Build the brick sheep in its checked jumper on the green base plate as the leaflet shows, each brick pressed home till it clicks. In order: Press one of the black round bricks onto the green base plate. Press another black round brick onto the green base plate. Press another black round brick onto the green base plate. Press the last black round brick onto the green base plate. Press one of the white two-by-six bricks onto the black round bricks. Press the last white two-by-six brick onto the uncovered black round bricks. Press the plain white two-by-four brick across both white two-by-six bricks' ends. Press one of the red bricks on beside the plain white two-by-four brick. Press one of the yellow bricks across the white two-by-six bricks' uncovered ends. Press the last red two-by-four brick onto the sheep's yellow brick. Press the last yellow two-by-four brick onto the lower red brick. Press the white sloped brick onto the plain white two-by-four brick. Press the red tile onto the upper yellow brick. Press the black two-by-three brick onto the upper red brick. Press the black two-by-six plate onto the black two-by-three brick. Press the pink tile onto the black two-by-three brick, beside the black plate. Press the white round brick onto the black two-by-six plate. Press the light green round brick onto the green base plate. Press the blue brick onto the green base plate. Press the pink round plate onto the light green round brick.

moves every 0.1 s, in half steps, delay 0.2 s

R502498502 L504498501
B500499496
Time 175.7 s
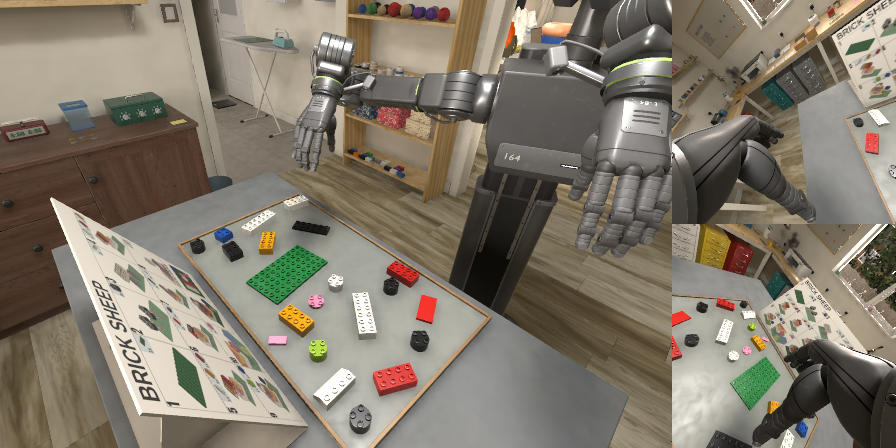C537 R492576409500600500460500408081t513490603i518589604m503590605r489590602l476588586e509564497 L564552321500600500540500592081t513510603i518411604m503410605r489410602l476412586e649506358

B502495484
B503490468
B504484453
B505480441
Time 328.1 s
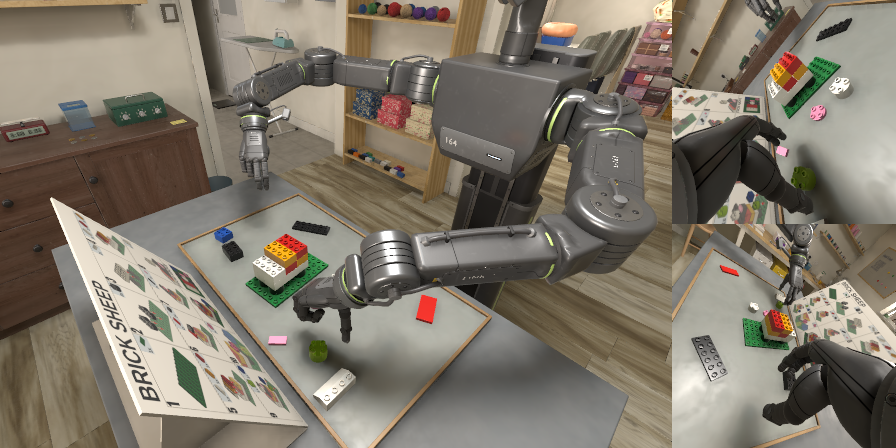C537 R455601429500600500511500401044t513511605i520568605m505568605r492534556l482533550e488554516 L493618333492599488581500442076t513505604i520417605m505417605r492466556l482468550e584569342

L493514471
hold
hold
hold
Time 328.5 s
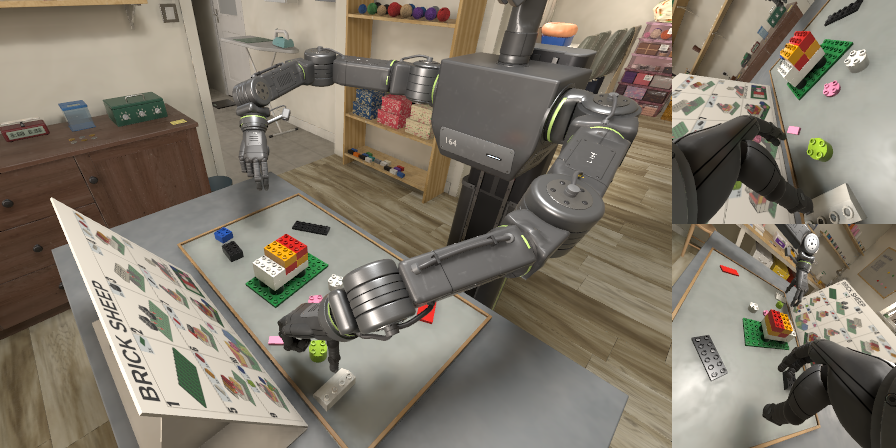C537 R455601429500600500511500401044t513511605i520568605m505568605r492534556l482533550e488554516 L489620325492599488581500442076t513505604i520417605m505417605r492466556l482468550e576569348

hold
hold
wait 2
L507498503500500502500
hold
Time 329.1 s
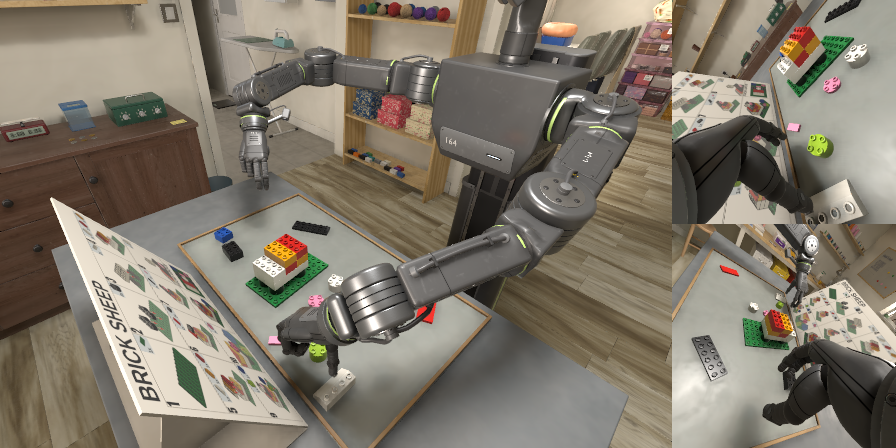C537 R455601429500600500511500401044t513511605i520568605m505568605r492534556l482533550e488554516 L489620324492599488581500442076t513505604i520417605m505417605r492466556l482468550e575569349

hold
hold
hold
L504510501
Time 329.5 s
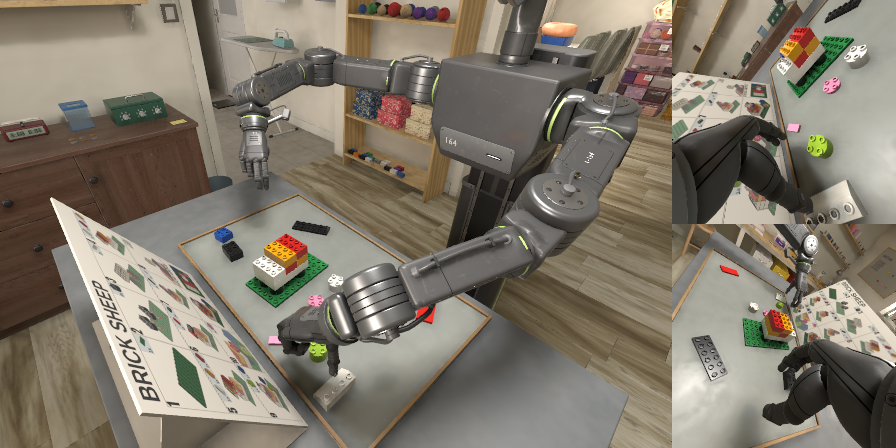C537 R455601429500600500511500401044t513511605i520568605m505568605r492534556l482533550e488554516 L489620324491599488581500442076t513505604i520417605m505417605r492466556l482468550e576570348

L504520501
L504530501
L504530501
L505528503
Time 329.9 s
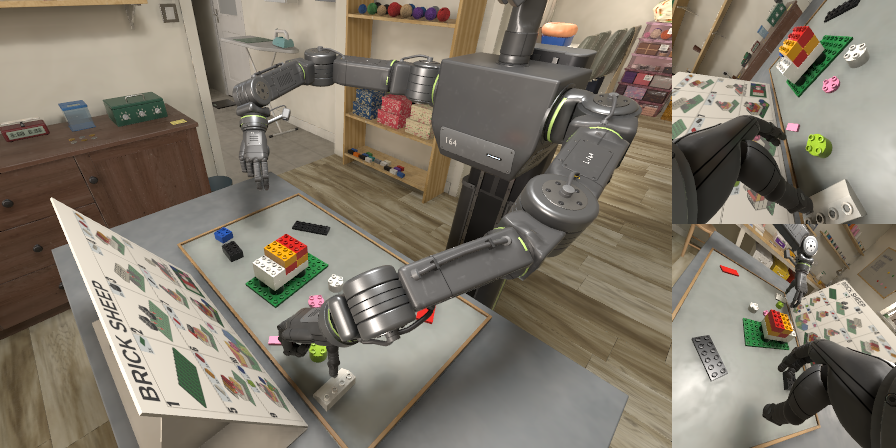C537 R455601429500600500511500401044t513511605i520568605m505568605r492534556l482533550e488554516 L489622324491599488581500442076t513505604i520417605m505417605r492466556l482468550e575571349

L505522505
L509514514
L515506529e534506470
L522502542
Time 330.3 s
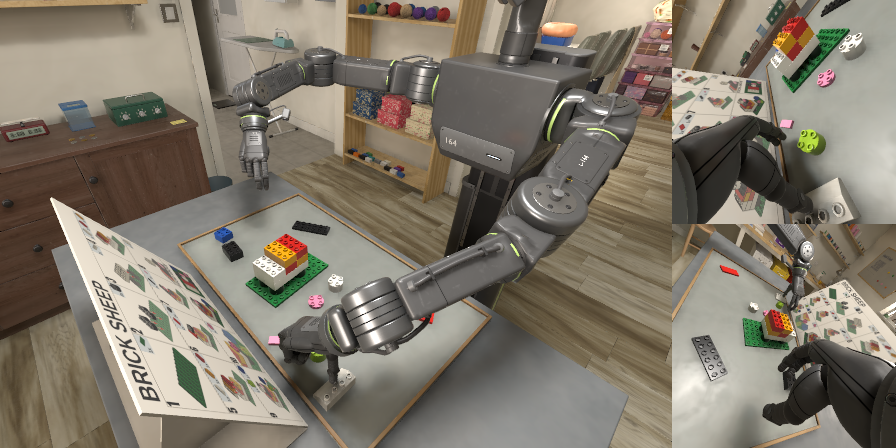C537 R455601429500600500511500401044t513511605i520568605m505568605r492534556l482533550e488554516 L489627325491599488581500442076t513505604i520417605m505417605r492466556l482468550e575573350

L526500554
L530500559
L530498561
L528500561
